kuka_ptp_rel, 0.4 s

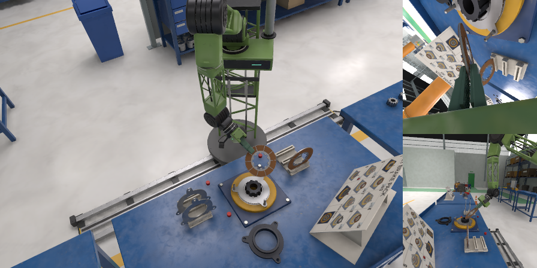R joints 1 54 132 120 57 -74, 733 160 184, 37 72 -59, -59 -31 -75, 5. Torso joints 894. Base. Camera 1537 178 1212, -65 -20 -74, -18 98 -10

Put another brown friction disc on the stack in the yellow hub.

PTP_REL {A1 1.48, A2 7.36, A3 -0.63, A4 8.29, A5 17.18, A6 -15.41}
GRIP(0.0)
